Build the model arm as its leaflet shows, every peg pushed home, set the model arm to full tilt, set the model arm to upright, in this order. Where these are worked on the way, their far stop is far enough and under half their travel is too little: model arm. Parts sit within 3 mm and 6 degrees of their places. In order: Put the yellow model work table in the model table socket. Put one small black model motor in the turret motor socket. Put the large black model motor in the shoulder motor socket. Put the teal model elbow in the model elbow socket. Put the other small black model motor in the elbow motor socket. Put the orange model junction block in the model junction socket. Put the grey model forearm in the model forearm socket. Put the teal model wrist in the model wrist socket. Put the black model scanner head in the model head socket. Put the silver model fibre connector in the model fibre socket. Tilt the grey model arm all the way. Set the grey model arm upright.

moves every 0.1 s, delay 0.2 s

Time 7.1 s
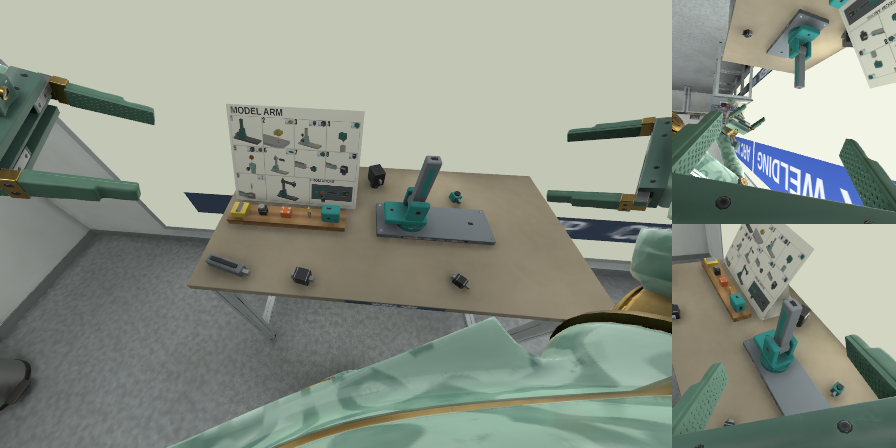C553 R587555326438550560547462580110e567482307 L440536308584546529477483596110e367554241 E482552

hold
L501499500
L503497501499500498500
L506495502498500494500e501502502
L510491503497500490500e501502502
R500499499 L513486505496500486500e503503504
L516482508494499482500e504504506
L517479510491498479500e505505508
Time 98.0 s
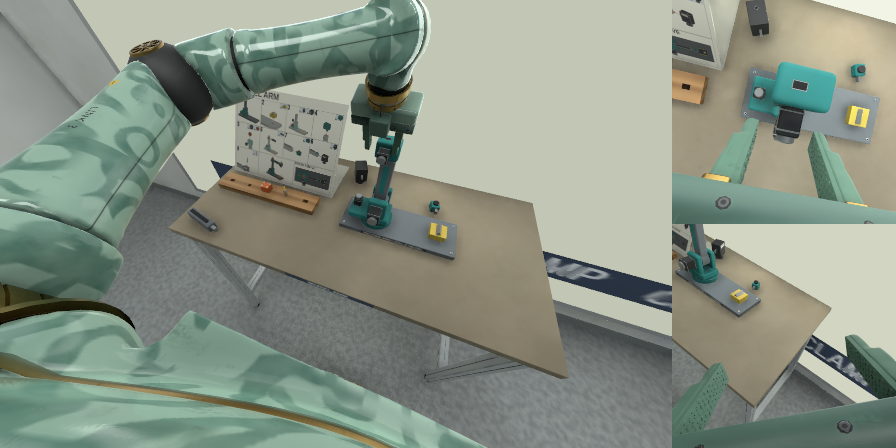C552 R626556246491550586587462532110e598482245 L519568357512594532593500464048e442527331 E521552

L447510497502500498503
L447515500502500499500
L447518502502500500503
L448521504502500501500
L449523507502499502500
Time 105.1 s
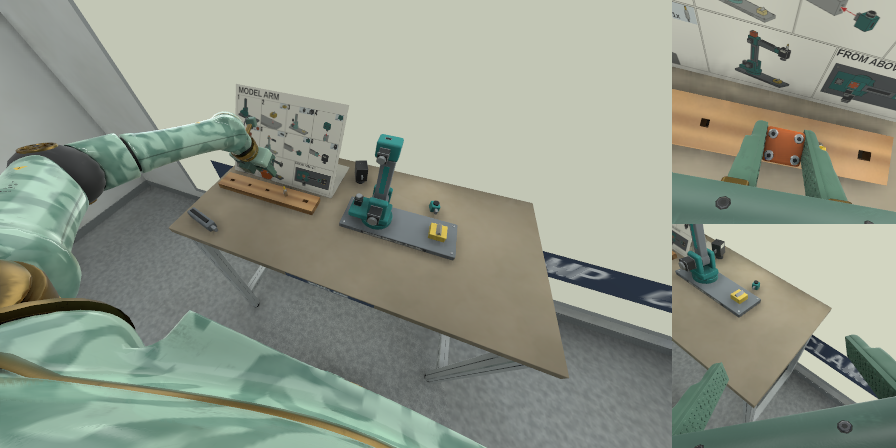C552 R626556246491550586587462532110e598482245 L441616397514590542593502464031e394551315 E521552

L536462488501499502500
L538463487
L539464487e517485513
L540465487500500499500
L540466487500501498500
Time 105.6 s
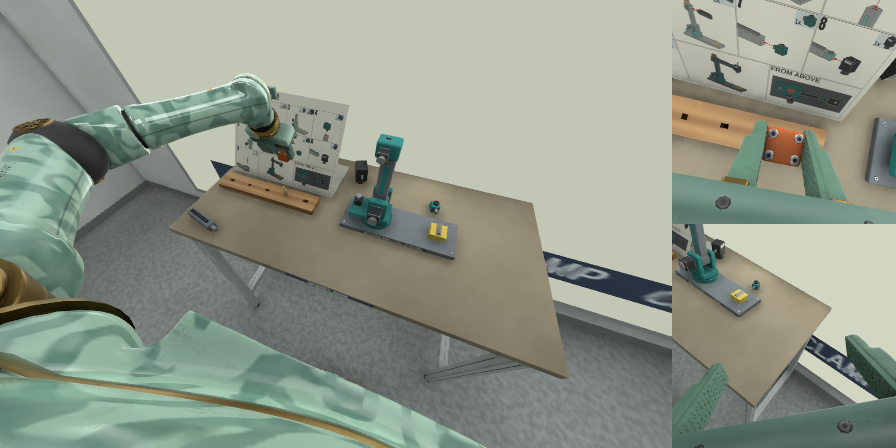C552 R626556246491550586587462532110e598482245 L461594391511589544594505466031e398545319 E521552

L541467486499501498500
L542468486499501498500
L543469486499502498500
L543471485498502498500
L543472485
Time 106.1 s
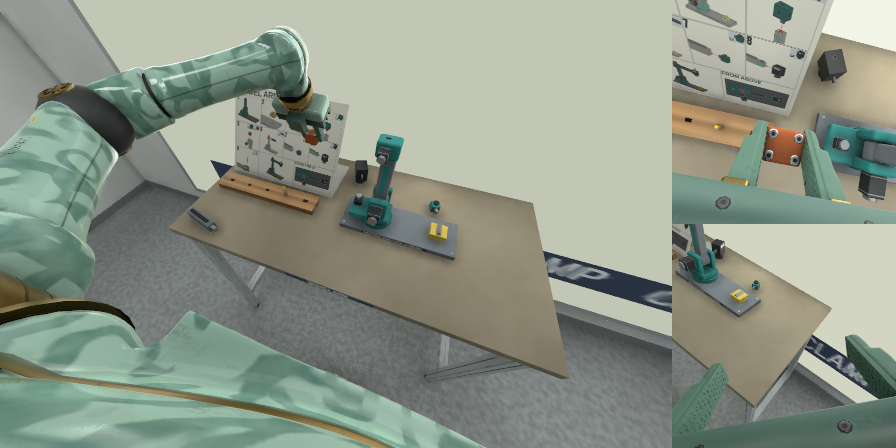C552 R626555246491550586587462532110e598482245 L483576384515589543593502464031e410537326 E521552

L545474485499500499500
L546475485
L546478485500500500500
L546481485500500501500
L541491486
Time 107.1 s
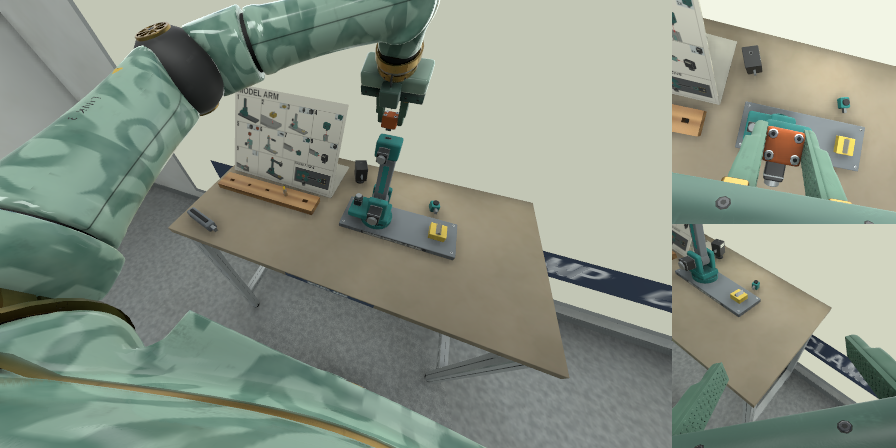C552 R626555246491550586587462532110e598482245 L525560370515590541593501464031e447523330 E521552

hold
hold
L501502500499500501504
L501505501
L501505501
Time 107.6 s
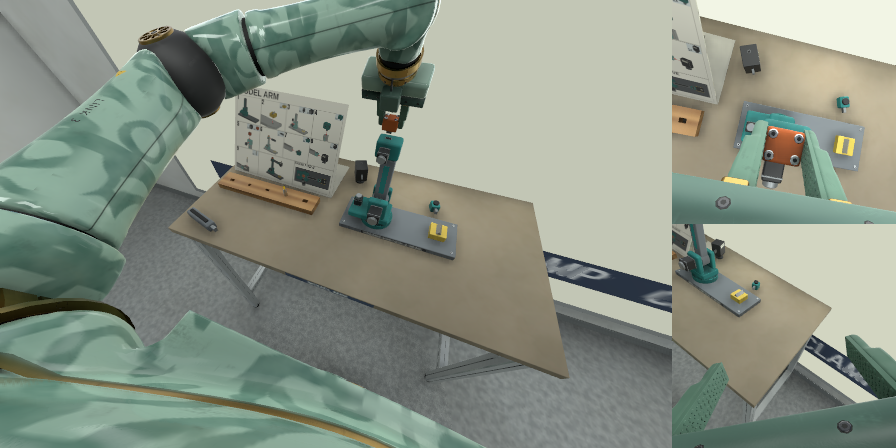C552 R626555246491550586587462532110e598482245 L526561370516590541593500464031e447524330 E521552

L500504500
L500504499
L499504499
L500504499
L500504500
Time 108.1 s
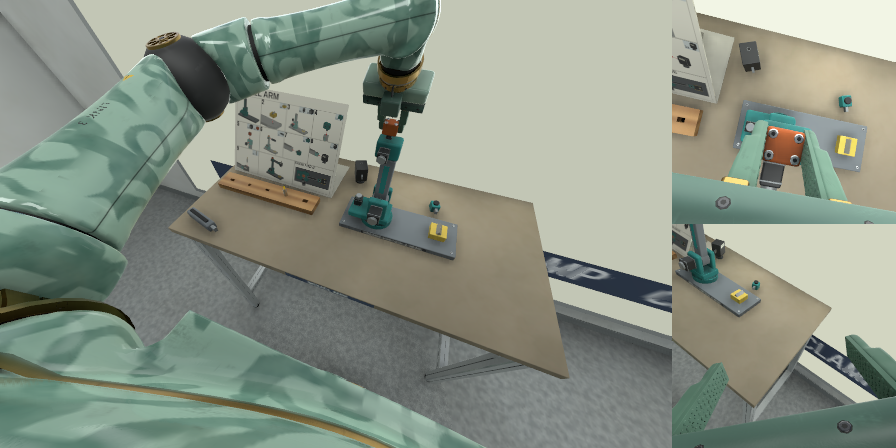C552 R626555246491550586587462532110e598482245 L526564370515590540593501464031e448525331 E521552

L500503500
L499503499
hold
hold
L500499500
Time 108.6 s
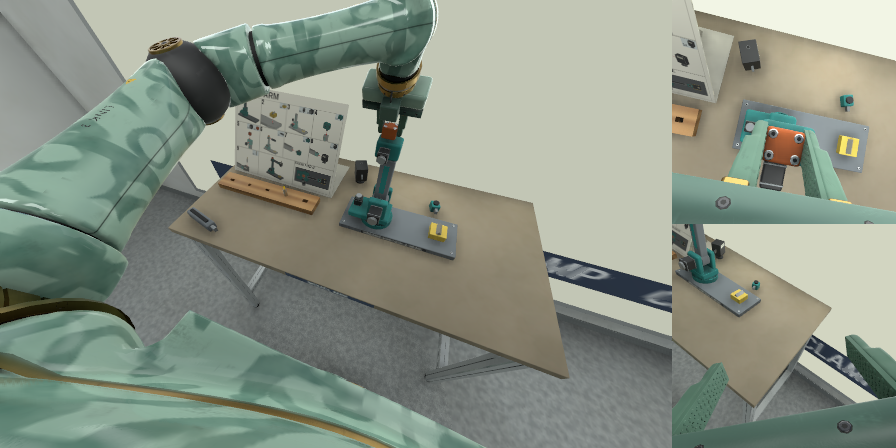C552 R626555246491550586587462532110e598482245 L526566370515590540593501464031e448527331 E521552

hold
hold
L500500499
L499502499
L499504500
L500506500
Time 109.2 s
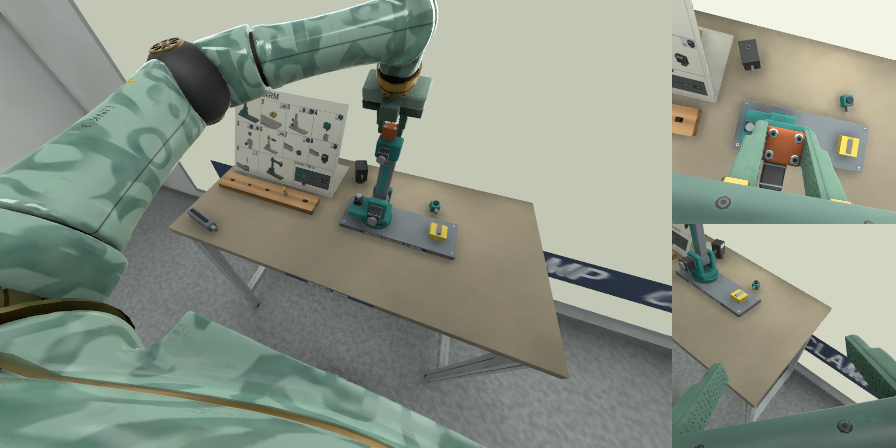C552 R626555246491550586587462532110e598482245 L526566370515590540593501464031e448527331 E521552

L500508500
L500510500
L500511500
L499512500
L499512500
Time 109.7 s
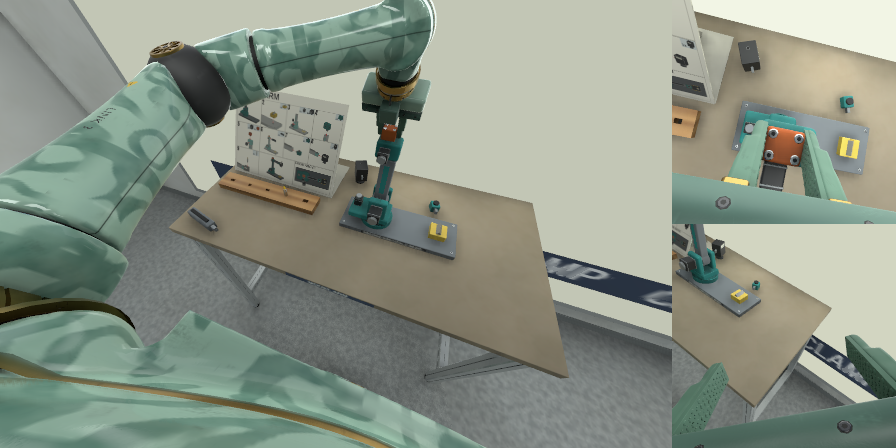C552 R626555246491550586587462532110e598482245 L526567370515590541593501464031e448528331 E521552

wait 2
L500507500
L500503499
L500500499
L500499499
L500497499
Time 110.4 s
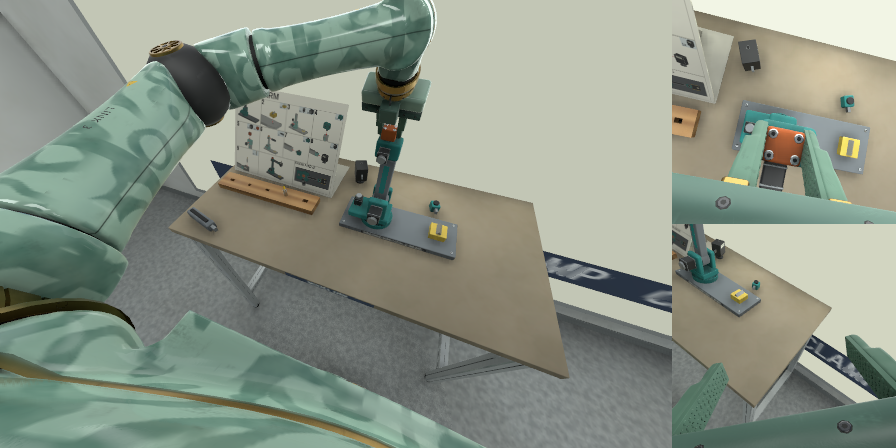C552 R626555246491550586587462532110e598482245 L526567370515590541593501464031e448527331 E521552

hold
L500496499
hold
hold
L500496499500500500525
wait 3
L499501500
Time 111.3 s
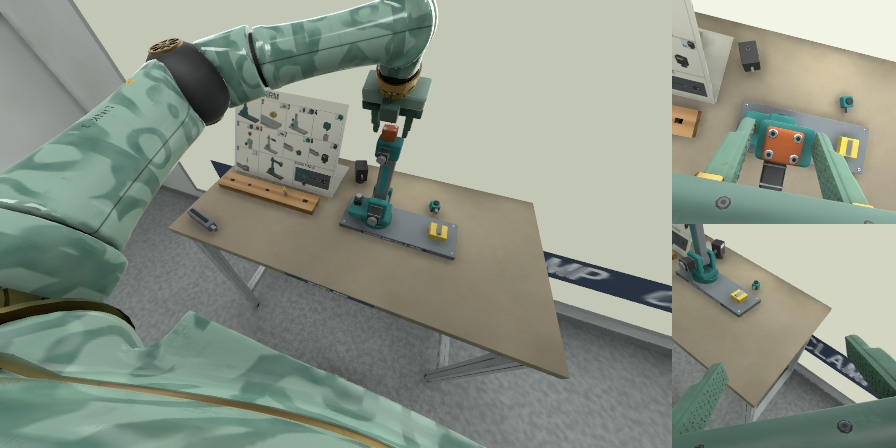C552 R626555246491550586587462532110e598482245 L526566370515590541593501464054e448527331 E521552

hold
hold
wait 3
L499500500
hold
hold
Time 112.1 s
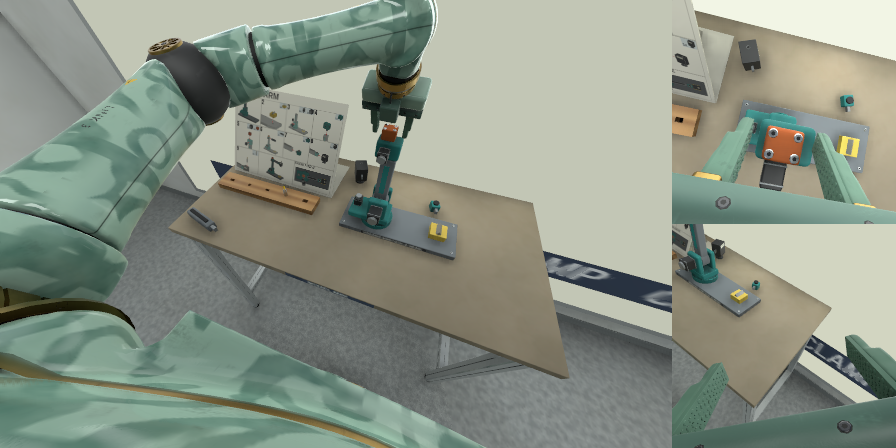C552 R626555246491550586587462532110e598482245 L526566370515590541593501464056e448527331 E521552

hold
L499495498
L498490495
L496483491
L491479487499499501500
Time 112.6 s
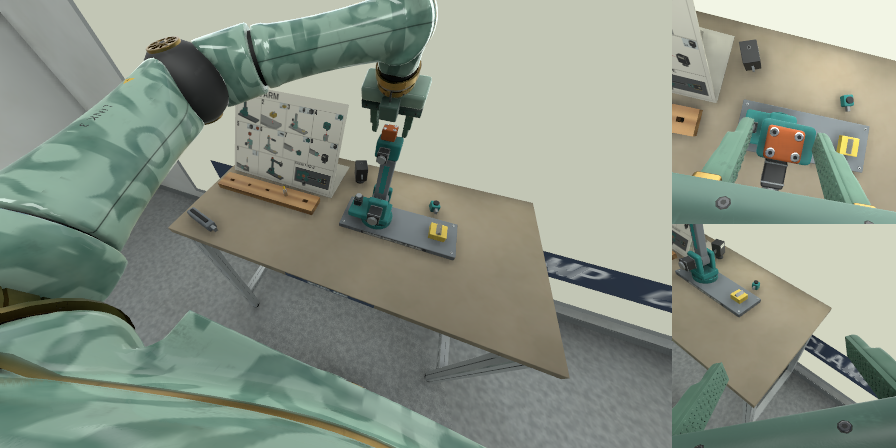C552 R626555246491550586587462532110e598482245 L526565370515590541593501464056e448526331 E521552

L476484483498495500500
L461495479498492499500
L452508479497489499500
L450517482496486498500
L451522484496486497500
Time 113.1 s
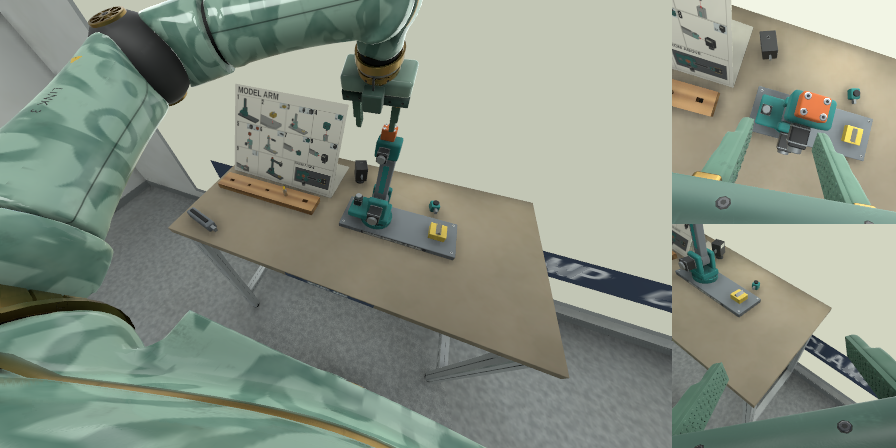C552 R626555246490550586587462532110e598482245 L513558361513591540596499472056e437520330 E521552

L451525484497486497500
L451527485497486496500
L452527486497486496497
L452527488498486496500
L452528490498485496500
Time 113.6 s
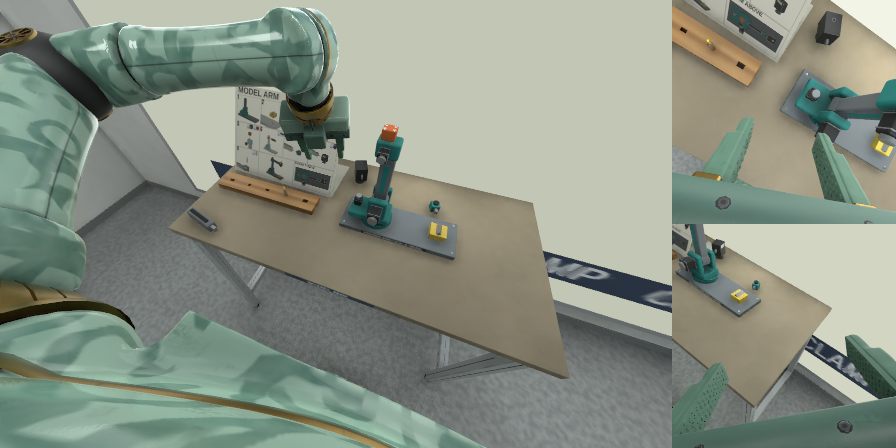C552 R626555246490550586587462532110e598482245 L487571353509592539600491497056e412524326 E521552

L452528494499485497500
L452529497499485499500
L451529499499484501500
L451529500499484502500
L452529500499484503500
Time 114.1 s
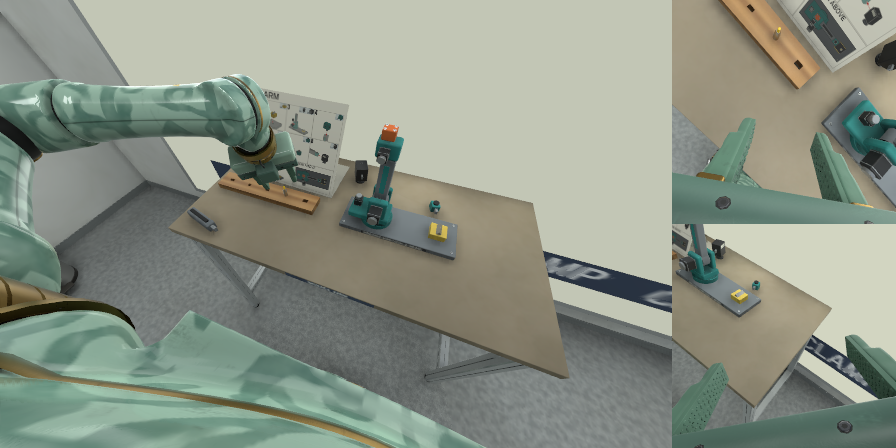C552 R626555246490550586587462532110e598482245 L461586349503592539596486526053e390532314 E521552

L451529500498483504500
L451528501498482505500
L452528502499482506500
L452530504499482506500
L452530506499483506500
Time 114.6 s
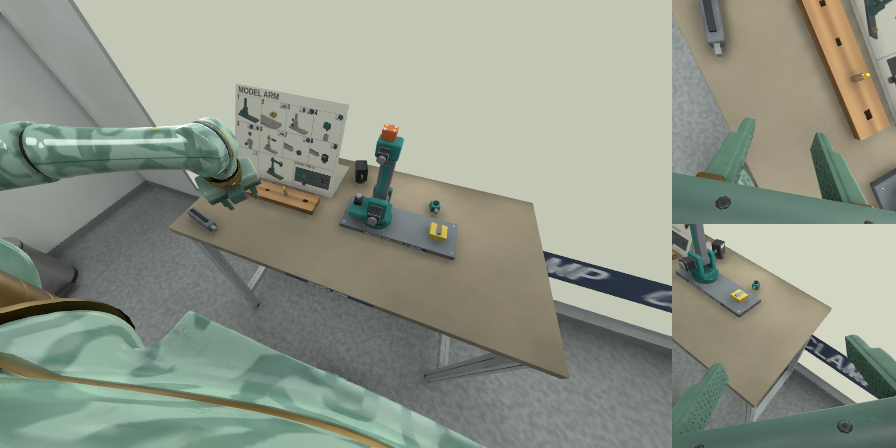C552 R626555246491550586587462532110e598482245 L434602350484593534583494555053e378537302 E521552

L454530507500483505500
L456530509501484504500
L462528509501488503500
L470524509502493502500
L482516507502496501500
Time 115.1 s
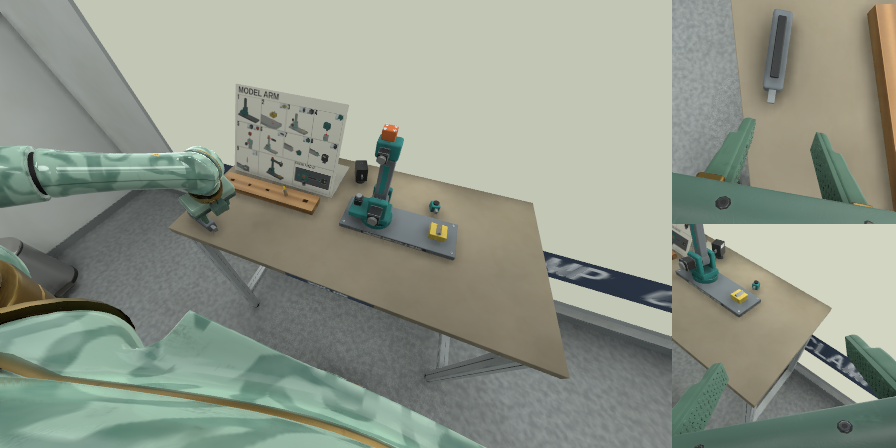C552 R626555246491550586587462532110e598482245 L408619354466591526562501578053e374540298 E521552

L491509504
hold
hold
hold
L500500500
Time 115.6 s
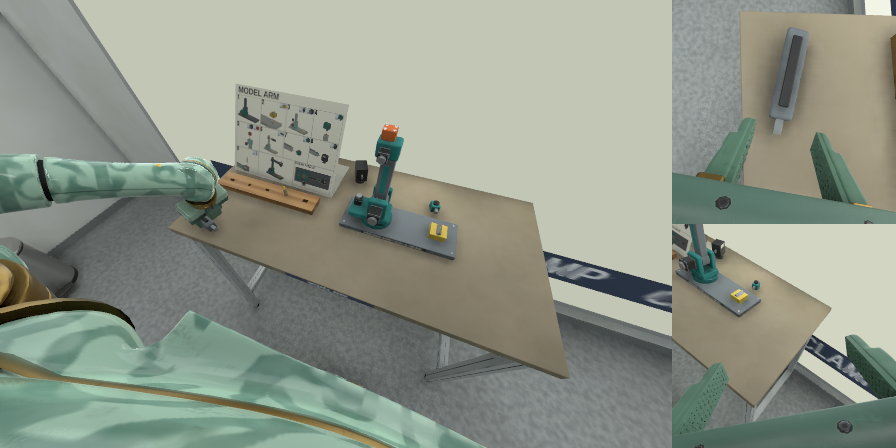C552 R626555246491550586587462532110e598482245 L401626356464590525558500581053e374542298 E521552

hold
L497503501
L493508503
L487516506
L482522509
L482522510e505503506
L486519508
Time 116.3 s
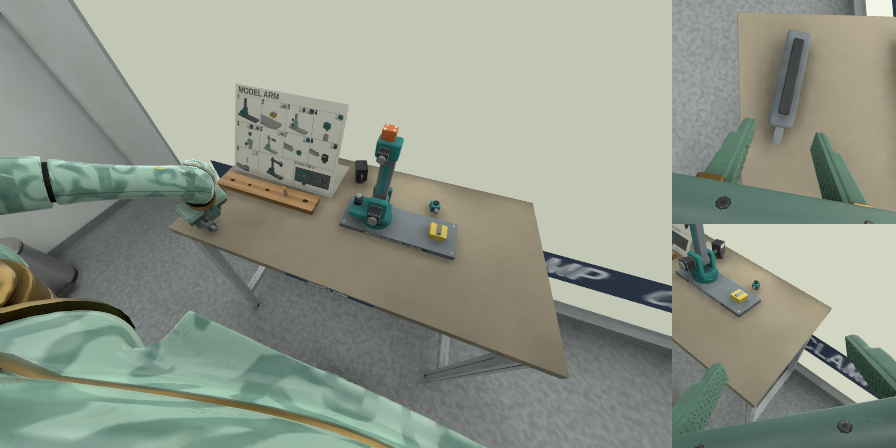C552 R626555246491550586587462532110e598482245 L398630358464590525558501581053e375543298 E521552

L490514506500500500500
L493511504
L496507504
L497504502
hold
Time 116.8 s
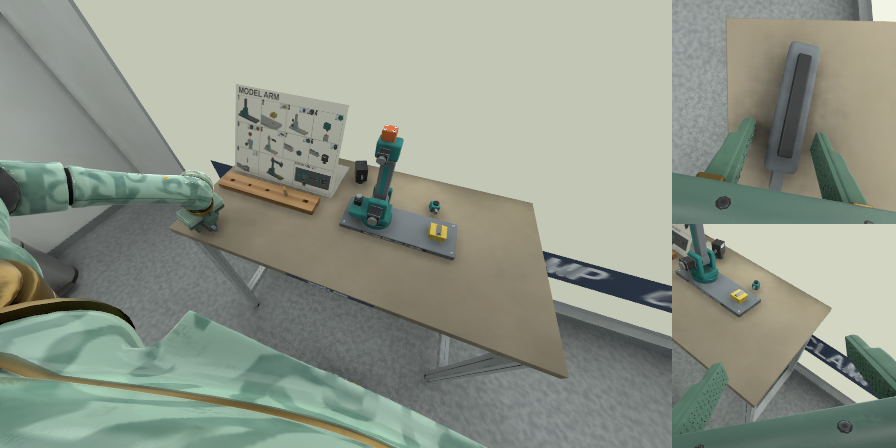C552 R626556246491550586587462532110e598482245 L390640362463590525558501581053e378545301 E521552

hold
L500500500
hold
L500500500500500500496
hold
L500499499500500500496
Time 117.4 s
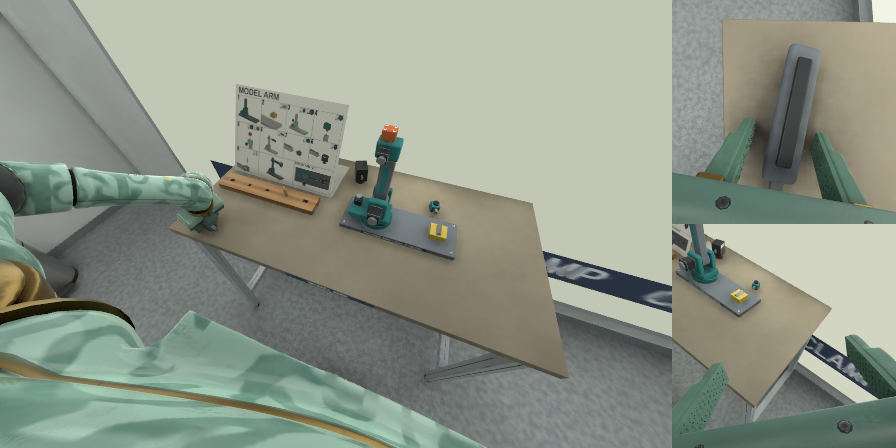C552 R626556246491550586587462532110e598482245 L390641363464590525558501581053e378546302 E521552

hold
L500500500500500500496
L500500500
L500500500500500500496
hold
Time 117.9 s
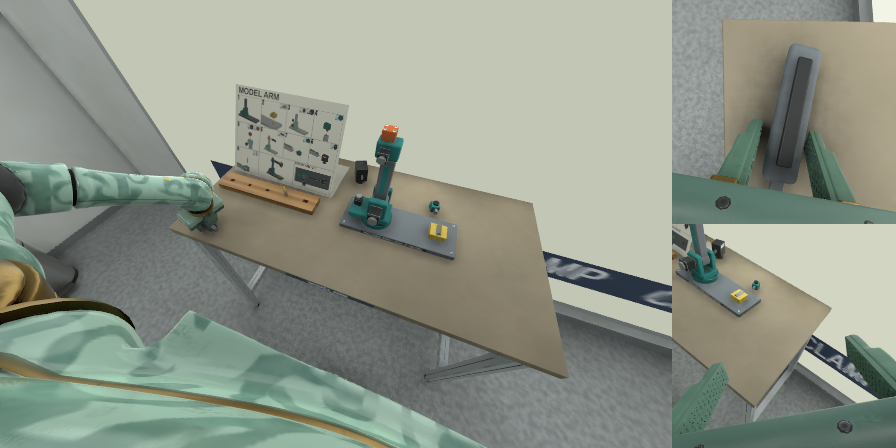C552 R626556246491550586587462532110e598482245 L390641362464590525558501581041e378546302 E521552

L500499500500500500496
hold
L500499499500500500496
L500500499
L500500500500500500496
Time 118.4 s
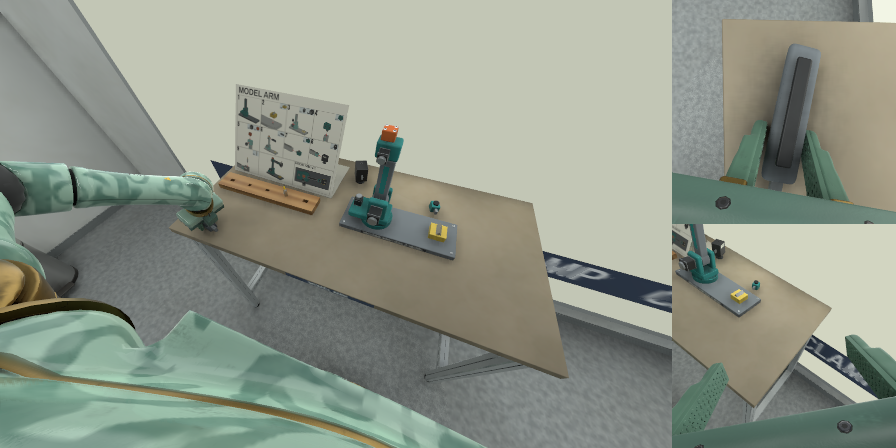C552 R626556246491550586587462532110e598482245 L390641363463590525558501581029e378546302 E521552

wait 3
L500500500500500500496
hold
hold
L500495499
L500489499500501500500
L499478499499502500500
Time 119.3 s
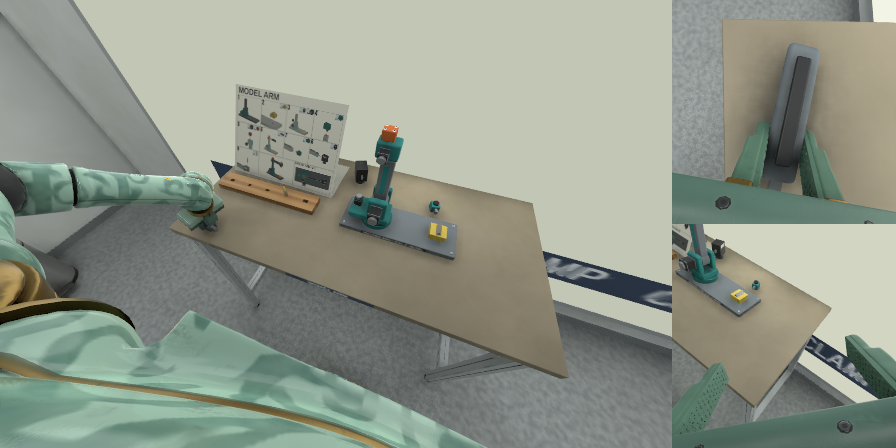C552 R626556246491550586587462532110e598482245 L390641363463590525558501581028e378546302 E521552

L499467497498503500500
L499456496497507500500
L498450494495511500500
L497449493493514500500
L497450492493516500500
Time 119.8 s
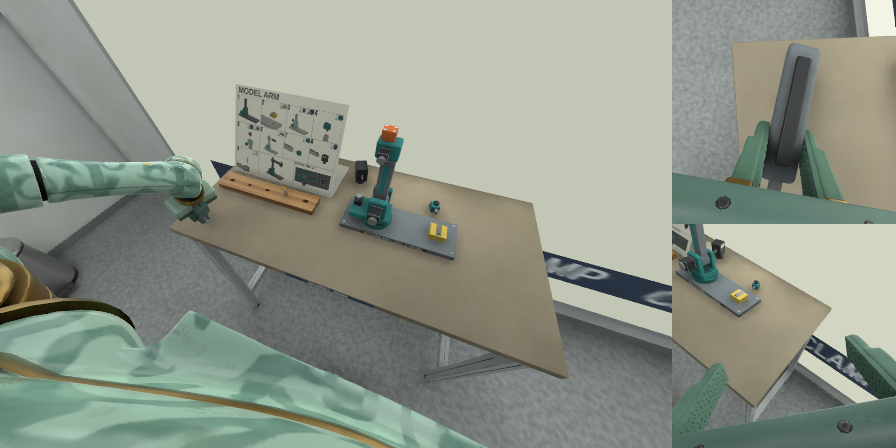C552 R626556246491550586587462532110e598482245 L390627361465590525563503577028e373541295 E521552

L498452492494517499500
L498452492494518500500
L498452492494518500500
L500451491495518500500e494498486
L504452491496518500500e496500491
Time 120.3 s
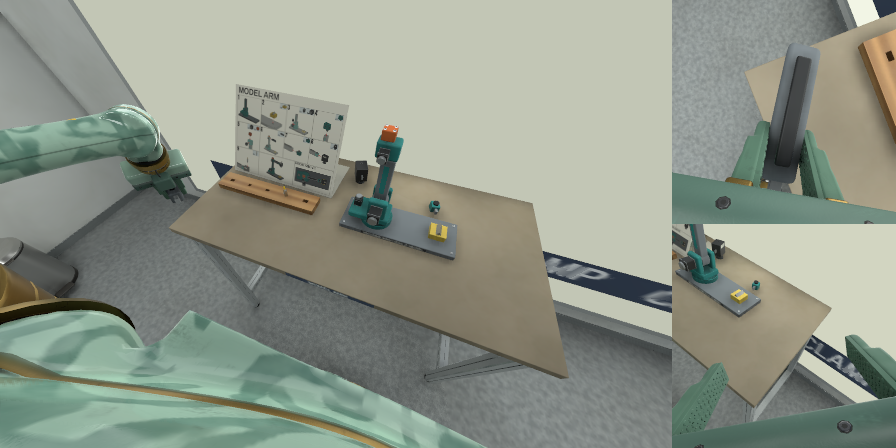C552 R626556246491550586587462532110e598482245 L388599357474593524584510554028e366535283 E521552

L509452491497518501500e498500495
L517455491497518501500
L525460491498518501500
L534468492498518501500
L541474492499518501500
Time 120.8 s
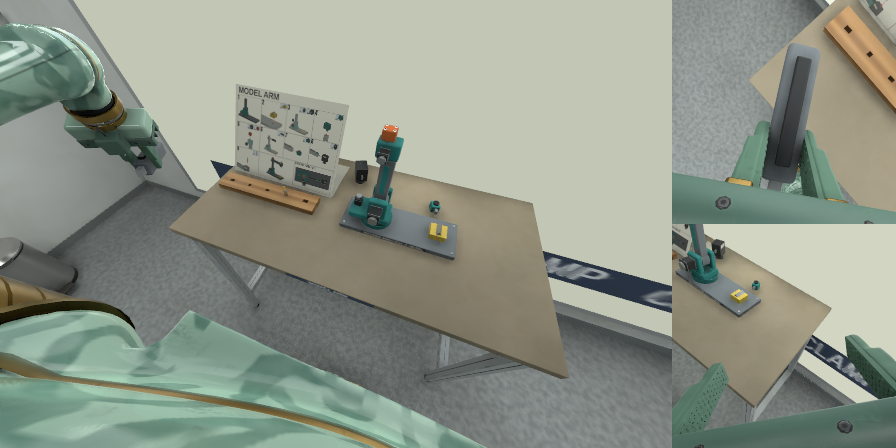C552 R626556246491550586587462532110e598482245 L391576353481595525596512525028e364534278 E521552

L545482494500519500500
L548488495500519500500
L549494495500518500500
L550498495500518499500
L551499495500519499500
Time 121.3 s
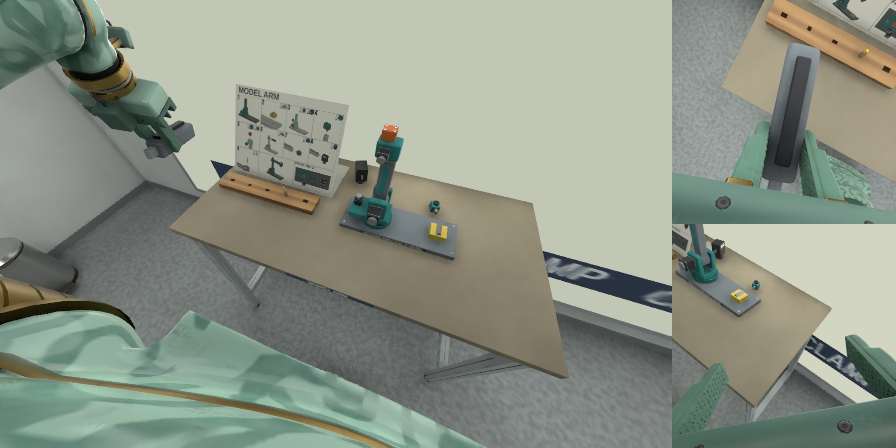C552 R626556246491550586587462532110e598482245 L415561349490595529598514487028e368532288 E521552

L551499495500519499500
L550499496500518499500e520494528
L550499495500518499500e522493527
L550499495500519499500
L551499495499519499500
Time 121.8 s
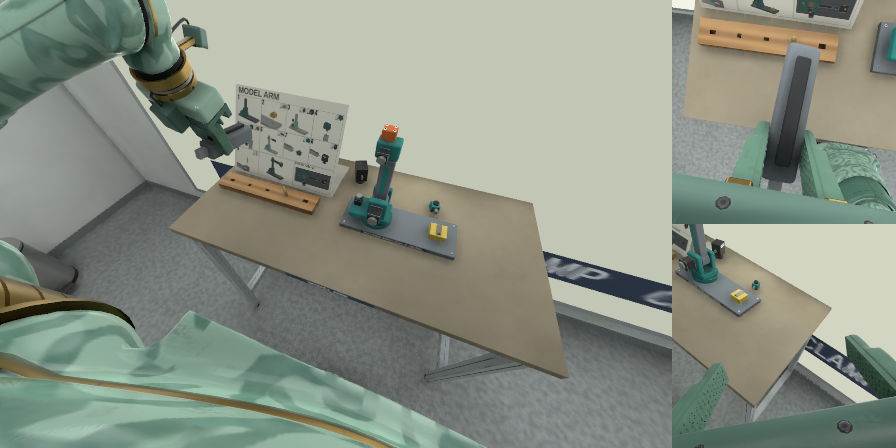C552 R626556246491550586587462532110e598482245 L443560346501595530588513455028e378530303 E521552

L551499495498518499500
L552499494498518498500
L552499494497518498500
L551499494497518498500
L552500494496518498500
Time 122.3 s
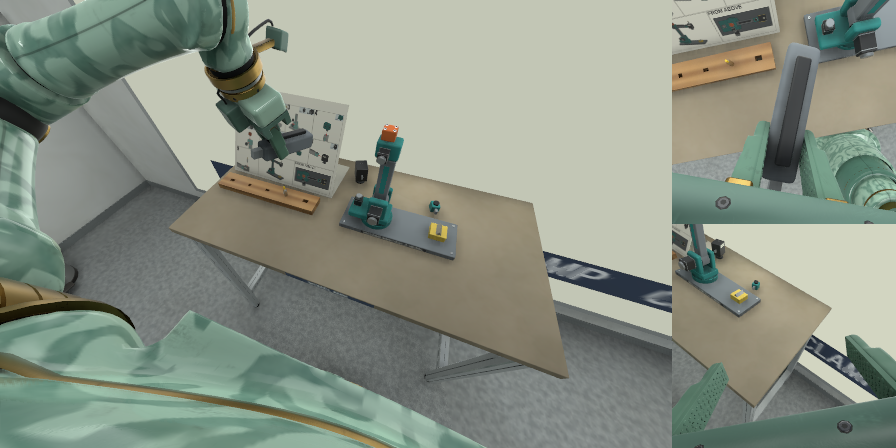C552 R626556246491550586587462532110e598482245 L471560343513596525567510427028e395527318 E521552

L552500494496517497500
L552499494496517497500
L552499494497518497500
L552499494497518496500e547513510
L552499495497518496500e548515507
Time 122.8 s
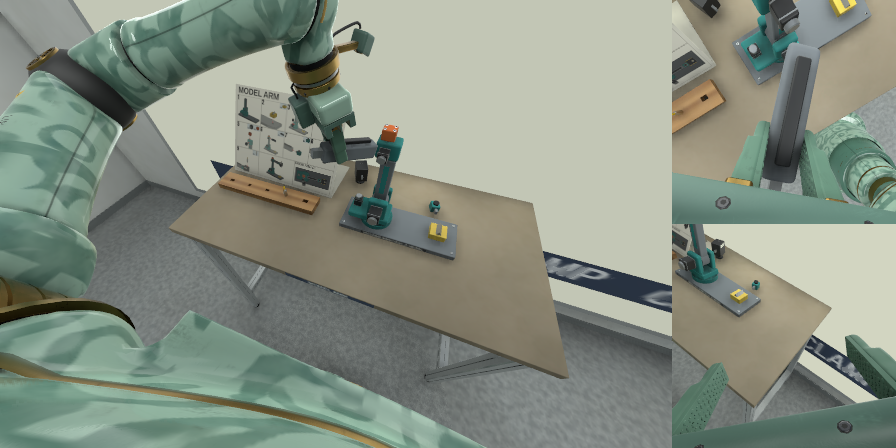C552 R626556246491550586587462532110e598482245 L496560340521597513542503409028e418528329 E521552

L552500497497517495500e546512503
L552502499498517495500
L551504503499517494500
L551506507500517494500
L547511516501517493500
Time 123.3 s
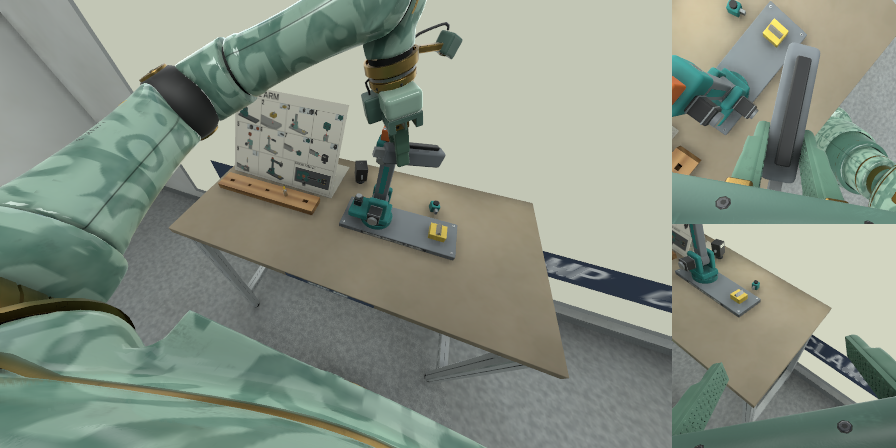C552 R626556246491550586587462532110e598482245 L525560337529596498509495401028e444534331 E521552

L540516525502517493500
L528521534502515493500
L515524540503512493500
L500523537503509495500
L489518529503505497500
